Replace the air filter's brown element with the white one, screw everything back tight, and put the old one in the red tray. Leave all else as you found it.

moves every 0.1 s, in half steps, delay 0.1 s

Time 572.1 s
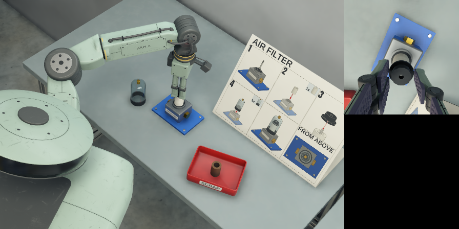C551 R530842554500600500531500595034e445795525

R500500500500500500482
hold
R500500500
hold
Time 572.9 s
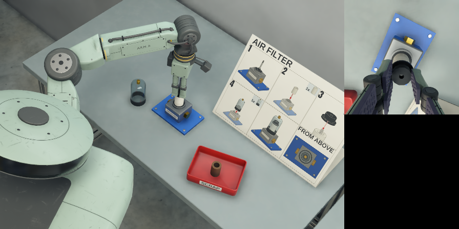C551 R530842554500600500532500595025e445794525

R500500500500586500500
R500500500500604500500e502522509
R500500500500608500500
R500500500500612500500e503522508
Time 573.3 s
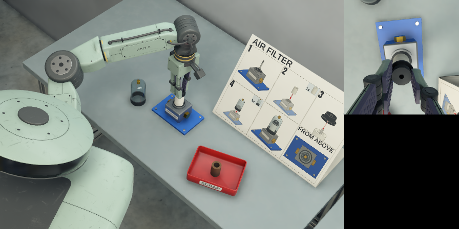C551 R530842554500600500582500558025e446799526

R500500500500612500500
R500500500500612500500e505518506
R500500500500610500500
R502500499500614500500e499498498
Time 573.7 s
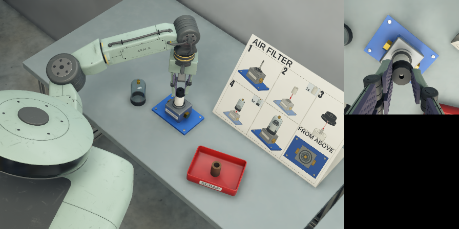C551 R530842554500600500596500471025e446804528

R502500499500614500500e499488496
R502500499500614500500
R500500500500612500500e504512505
R502500499500614500500e499492498
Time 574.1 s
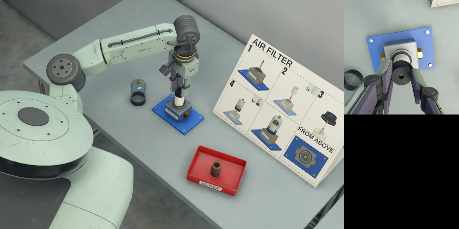C551 R530842554500600500553500415025e446804528

R499500498500614500500e498490497
R499500498500614500500
R499500498500612500500e500498500
R499500498500614500500e498488497
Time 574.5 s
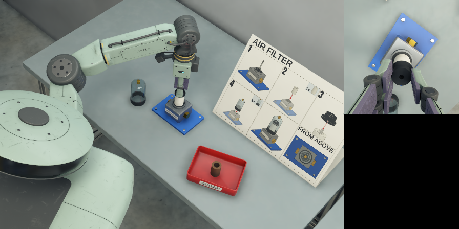C551 R530842554500600500464500407024e446804528

R499500498500612500500
R499500498500612500500e504514505
R499500498500614500500e499492498
R499500498500612500500e498490497
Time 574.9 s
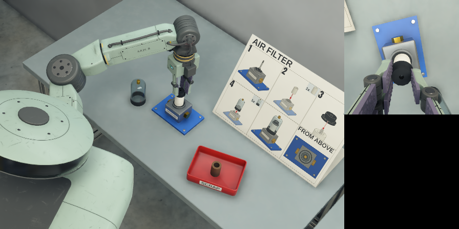C551 R530842554500600500412500453024e446805528

R500500500500606500500
R500500500498600501500e501508502
R500500500500574500500
R498500501500534500500e499494498
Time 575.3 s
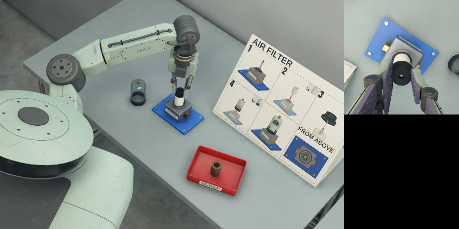C551 R530842554500600500403500525024e446804528

hold
hold
R500500500500500500510
hold
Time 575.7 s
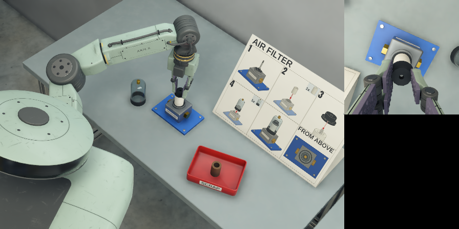C551 R530842554500600500406500534024e446804528

hold
R500500500
R500500500500494500500
R500500500500470500500
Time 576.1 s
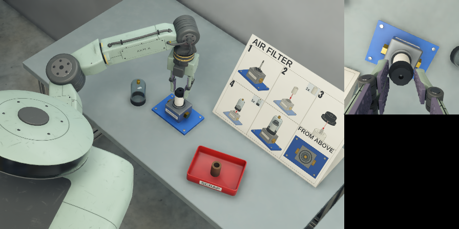C551 R530843554500600500406500533034e446804528

R500500500500442500500e500488497
R499500498500416500500
R499500498500400500500e497476492
R500500500500394500500
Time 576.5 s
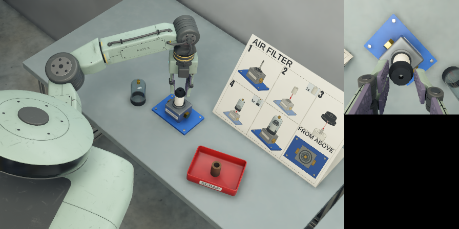C551 R530843554500600500403500477034e445801527

R502498499500392500500e500474490
R502500499500390500500
R500500500500392500500e500474490
R500500500500392500500
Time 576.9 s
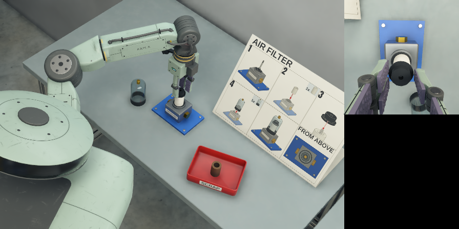C551 R530843554500600500448500414034e445796525

R500498500500390500500e500492497
R500500500500392500500
R500500500500390500500
R500500500500390500500e500506503
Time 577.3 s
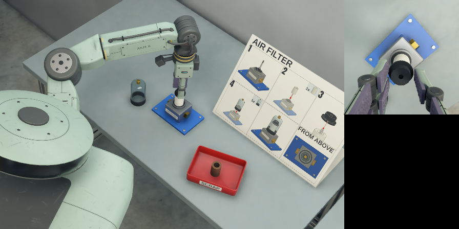C551 R530842554500600500526500403034e445793524

R502500499500392500500
R501502502499390498500e502506503
R501500502500388500500
R500500500500390500500
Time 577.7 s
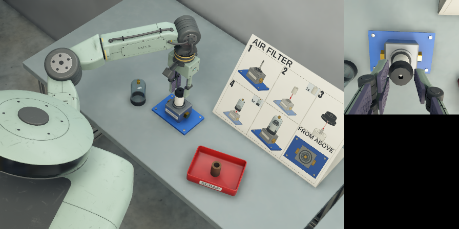C551 R530843554500600500582500442034e445794525

R500500500500390500500e500500500
R500500500500390500500e500508503
R501500502500390500500
R500498500500390500500e498502501
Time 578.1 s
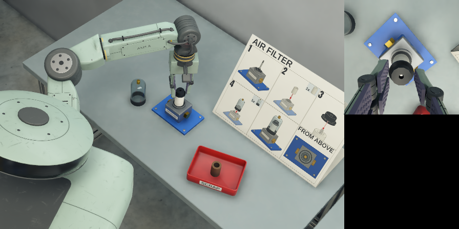C551 R530843554500600500598500518034e445794525

R500498500500392500500
R498502501500408500500
R498500501500426500500e499496498
R500500500500456500500
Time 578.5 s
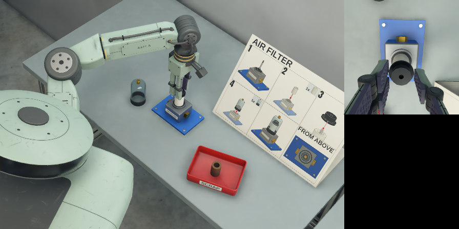C551 R530842554500600500557500582034e445793524

R500500500500484500500
hold
R500500500
R500500500500500500481
hold
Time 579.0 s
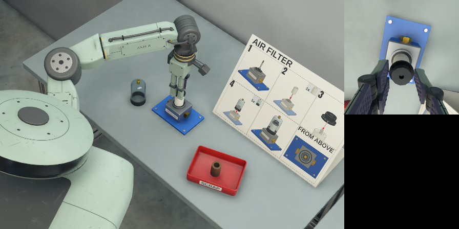C551 R530842554500600500551500586034e445793524

hold
hold
hold
hold
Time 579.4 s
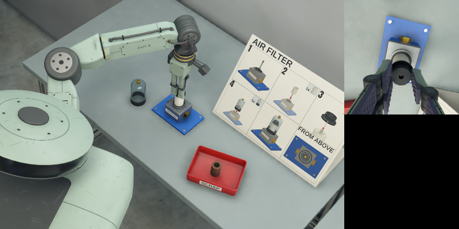C551 R530842554500600500550500586025e445793524

R500500500500506500500
R500500500500536500500
R500500500500570500500
R500500500500596500500
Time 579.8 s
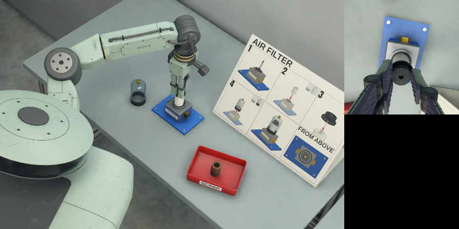C551 R530842554500600500565500576024e446796525

R500500500500606500500e502524509
R500500500500610500500
R502500499500614500500e499520506
R500500500500612500500
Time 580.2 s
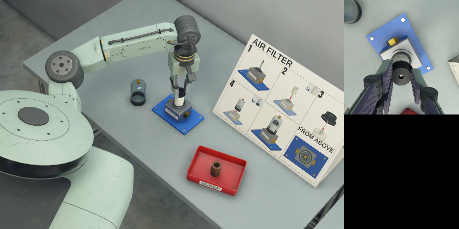C551 R530842554500600500600500509024e446801527

R499500498500612500500e503522508
R499500498500614500500
R499500498500612500500e500500500
R500500500500614500500e498488497
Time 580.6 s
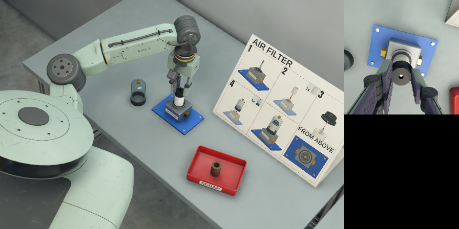C551 R530843554500600500575500434024e446804528

R500500500500612500500e499496498
R500500500500612500500
R500500500500614500500e499496498
R500500500500614500500e498488497
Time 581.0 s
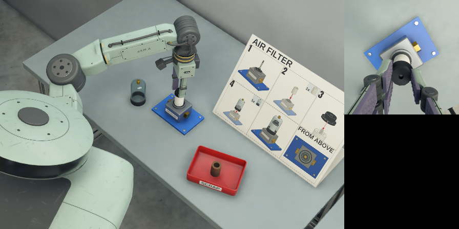C551 R530843554500600500514500401024e446805528

R500500500500612500500
R500500500500612500500e500500500
R500500500500614500500e498488497
R500500500500612500500
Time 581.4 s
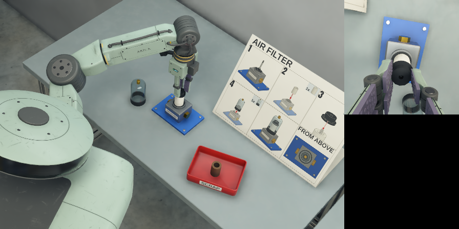C551 R530843554500600500436500423024e446804528

R500500500500612500500e502510503
R500500500500612500500e500492497
R500500500500610500500e500490497
R500500500500604500500
